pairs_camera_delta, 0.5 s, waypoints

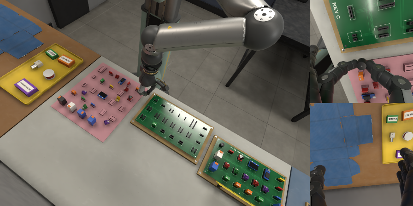R -667 -462 658, -13 53 84, 82 54 -21, 126, tips 0 -75 145, 23 74 147, 0 74 147, -23 74 147. L -30 -52 819, -9 50 86, -74 54 -39, 10, tips 0 15 144, 23 -80 145, 0 -12 146, -23 -88 141. Base. Camera 728, 13 -53 -84

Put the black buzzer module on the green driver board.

R: position x=+0 y=+0 z=+0 | L: position x=+40 y=+24 z=+5 rotation rx=+1.9 ry=-8.3 rz=-13.4 grip=-10 thumb thumb_x=+0 thumb_y=-20 thumb_z=-9 index index_x=+0 index_y=+0 index_z=+0 middle middle_x=+0 middle_y=+29 middle_z=-16 ring ring_x=+0 ring_y=+0 ring_z=+0 | base forward=+0 left=+0 turn_left=+0.0
